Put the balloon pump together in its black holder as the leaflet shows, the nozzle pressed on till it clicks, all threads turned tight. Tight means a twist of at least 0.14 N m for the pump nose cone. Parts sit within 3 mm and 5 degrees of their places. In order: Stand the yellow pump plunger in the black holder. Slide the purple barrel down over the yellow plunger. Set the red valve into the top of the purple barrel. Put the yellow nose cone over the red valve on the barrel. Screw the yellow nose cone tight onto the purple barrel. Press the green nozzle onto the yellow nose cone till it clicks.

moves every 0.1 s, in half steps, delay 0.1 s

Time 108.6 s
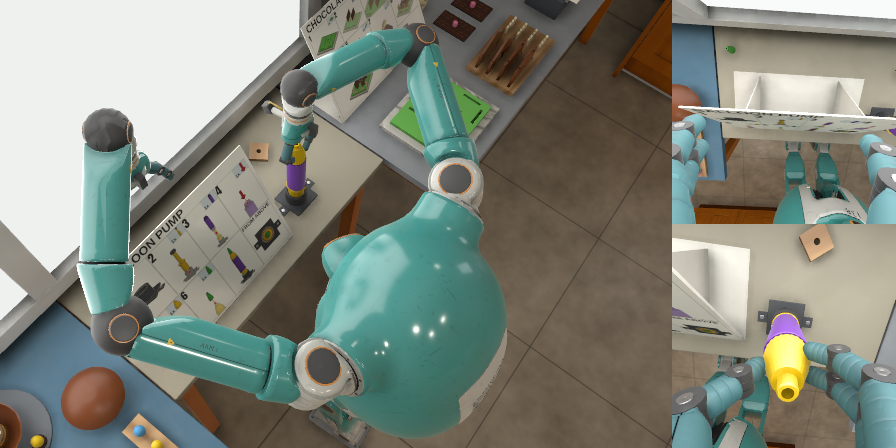C565 R499813438499600501552500585028t500478644i512523646m488524645e560767479 L427775386500600500560500580126t500575645i512426647m488426647e433748318

R497530501496592498500
R498530504496590498500
R498530504498590499500
R498530504498592499500
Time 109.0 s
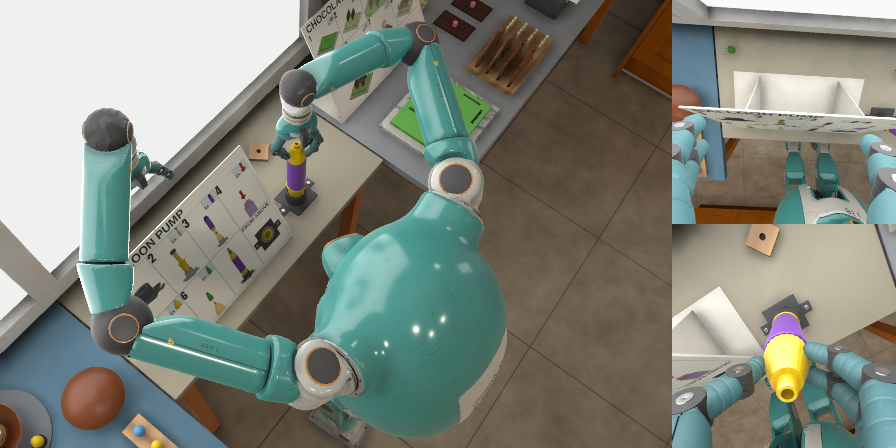C565 R498813439500600501593500536028t500478644i512523645m488524645e560766479 L427775386500600500560500580126t500575645i512426647m488426647e433748318

R499530502497592501500
R499532502497590501500
R499532502497590501500
R499532502498590499500
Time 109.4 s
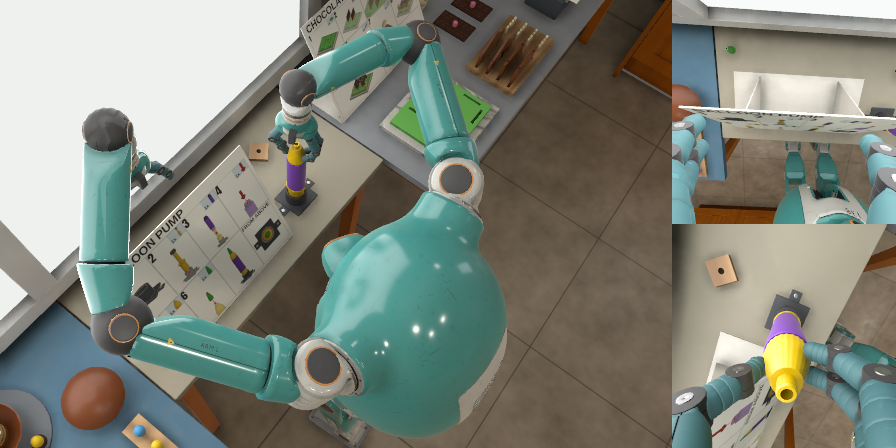C565 R498813439500600501596501471028t500478644i512523645m488524645e561765478 L427775386500600500560500580126t500575645i512426647m488426647e433748318

R501532503498590499500
R501532503497590501500
R501532503497590501500
R501530503498592499500
